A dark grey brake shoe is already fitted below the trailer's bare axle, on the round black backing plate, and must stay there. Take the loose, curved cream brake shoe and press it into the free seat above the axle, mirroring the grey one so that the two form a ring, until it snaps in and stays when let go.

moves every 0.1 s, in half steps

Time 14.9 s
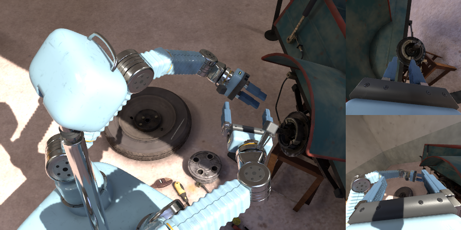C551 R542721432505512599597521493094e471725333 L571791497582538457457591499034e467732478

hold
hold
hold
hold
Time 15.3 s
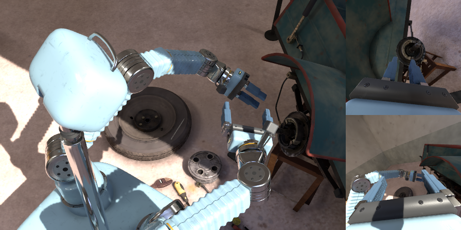C551 R542721432505512599597521493094e471725333 L571791497582538457457590499034e467732478

hold
hold
hold
hold
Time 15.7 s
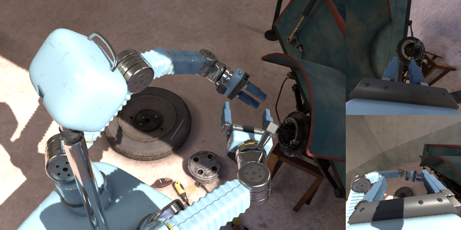C551 R542721432505512599597521493094e471725333 L571791497582538457457590499034e467732478

done
